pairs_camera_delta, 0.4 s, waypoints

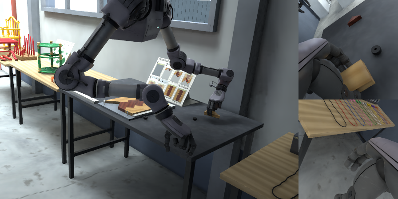R 103 182 992, -8 95 30, 96 15 -24, 56, tips 15 11 124, 24 82 125, 5 82 125, -11 40 66, -27 38 59. L 377 76 1676, -11 96 26, 54 -17 82, 44, tips 15 -18 124, 23 -77 125, 5 -77 125, -12 -41 57, -27 -39 53. Base. Camera 613, 7 -95 -30

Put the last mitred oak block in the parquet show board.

R: position x=-1 y=+0 z=+1 rotation rx=-0.1 ry=+0.0 rz=+0.0 grip=+1 thumb thumb_x=+0 thumb_y=+0 thumb_z=+0 index index_x=+0 index_y=+0 index_z=+0 middle middle_x=+0 middle_y=-1 middle_z=+0 ring ring_x=+0 ring_y=+0 ring_z=+0 little little_x=+0 little_y=+0 little_z=+0 | L: position x=-37 y=-21 z=+18 rotation rx=+2.9 ry=-42.7 rz=-14.0 grip=-15 thumb thumb_x=+2 thumb_y=-19 thumb_z=-4 index index_x=-1 index_y=+10 index_z=-2 middle middle_x=+0 middle_y=+9 middle_z=-2 ring ring_x=+0 ring_y=-1 ring_z=-1 little little_x=+0 little_y=-1 little_z=-2 | base forward=+0 left=+0 turn_left=+0.0
